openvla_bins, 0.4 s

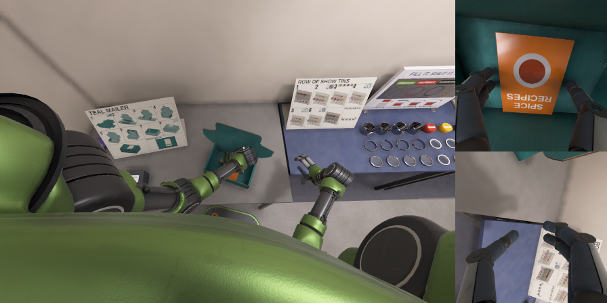R 351 60 906, -33 -39 86, -29 -83 -49, 39, tips 0 -29 145, 12 27 147, -12 27 146. L 20 86 1029, 0 38 92, -94 -31 13, 117, tips 0 67 145, 12 -67 146, -12 -67 146. Base. Camera 1002, 0 -38 -92

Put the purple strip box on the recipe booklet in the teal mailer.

128 128 128 128 128 128 80 128 128 128 128 128 128 128 128 128 126 105 76 158 136 123 237 128 128 128 128 128 128 128 128 128 128 128 128
